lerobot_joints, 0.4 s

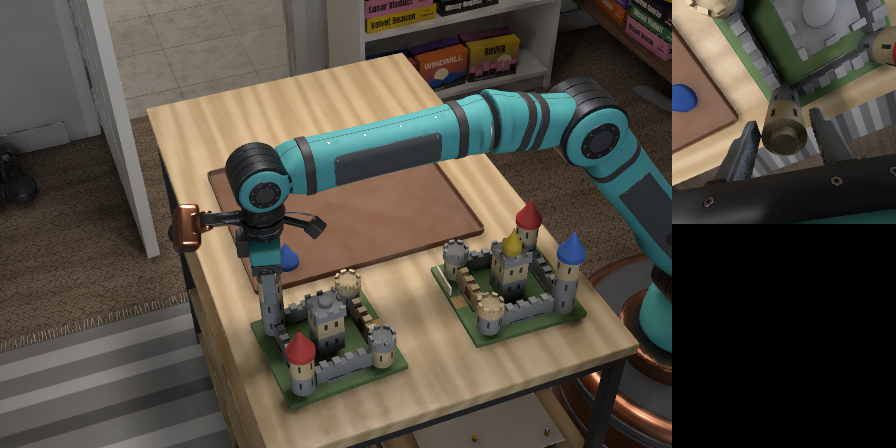R joints -2 31 60 0 89 13, 956 39 118, 0 0 -100, 18 98 0, 52. Camera 1100 1084 1165, -18 -73 -66, -96 27 -4
{"j1.pos": -2.5, "j2.pos": 30.7, "j3.pos": 59.9, "j4.pos": -0.1, "j5.pos": 88.9, "j6.pos": 12.9, "grip.pos": 48}

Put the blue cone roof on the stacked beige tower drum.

{"j1.pos": -2.2, "j2.pos": 31.0, "j3.pos": 55.2, "j4.pos": -0.1, "j5.pos": 93.1, "j6.pos": 12.6, "grip.pos": 57}
